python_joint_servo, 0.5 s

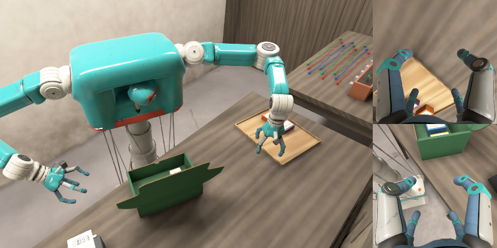R joints -10 81 -14 128 105 -45 76, 297 -295 871, 18 69 -71, 57 -65 -49, 91, tips 0 -52 123, 53 0 123, 0 53 123, -53 0 123. L joints 45 83 -49 102 -92 83 -48, 424 452 907, 0 -1 -100, 22 -98 1, 106, tips 0 60 123, 60 0 123, 0 -59 123, -59 0 123. Torso joints 444. Base. Camera 954 -121 1676, -69 27 -67, 38 92 -2
right.servo_j([-0.171, 1.405, -0.248, 2.226, 1.836, -0.780, 1.327])
right.gripper.move(0.091)
right.move_thumb(0.000, -0.052, 0.123)
right.move_index(0.053, 0.000, 0.123)
right.move_middle(0.000, 0.053, 0.123)
right.move_ring(-0.053, 0.000, 0.123)
left.servo_j([0.786, 1.440, -0.847, 1.784, -1.614, 1.441, -0.834])
left.gripper.move(0.106)
left.move_thumb(0.000, 0.060, 0.123)
left.move_index(0.060, 0.000, 0.123)
left.move_middle(0.000, -0.059, 0.123)
left.move_ring(-0.059, 0.000, 0.123)
torso.move(0.444)
base.move(0.000, 0.000, 0.000)

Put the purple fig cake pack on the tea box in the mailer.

right.servo_j([-0.170, 1.405, -0.249, 2.226, 1.836, -0.780, 1.327])
left.servo_j([0.494, 1.762, -0.819, 1.718, -1.420, 1.169, -0.789])
left.move_index(0.059, 0.000, 0.123)
left.move_middle(0.000, -0.060, 0.123)
left.move_ring(-0.060, 0.000, 0.123)
